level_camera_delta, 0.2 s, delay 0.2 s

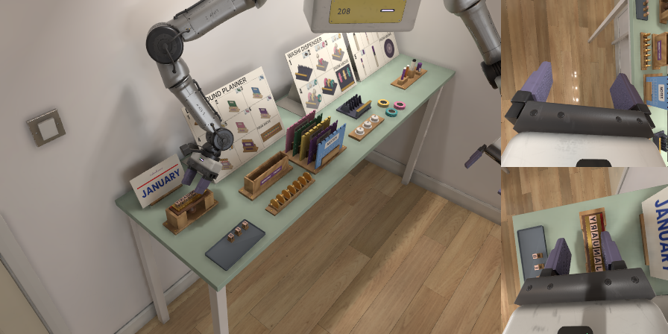R -179 887 931, -48 69 -54, -74 0 67, 50. L 630 725 798, -66 68 -32, -58 -19 79, 94. Camera 1024, 0 66 75, 100 0 0

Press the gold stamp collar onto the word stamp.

R539478491500500500500 L500500500
